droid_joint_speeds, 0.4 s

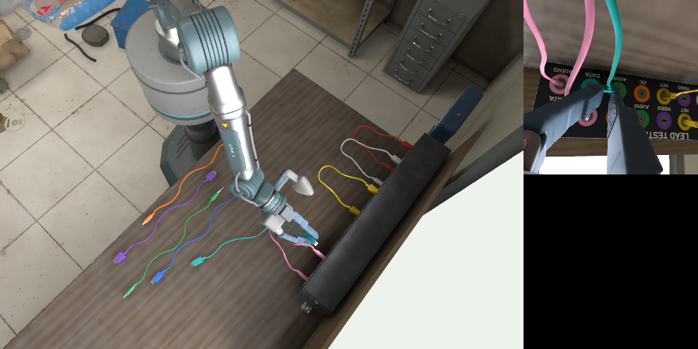R joints 37 55 102 -45 -44 29, 677 -335 67, 87 -4 -49, 14 98 16, 13. Torso joints 258. Base. Camera 658 -609 1067, -18 34 -92, 87 50 1

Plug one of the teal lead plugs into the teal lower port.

[0.05, 0.13, -0.31, -0.20, 0.11, 0.22, 1.00, 0.000, 0.000, 0.000, 0.000]
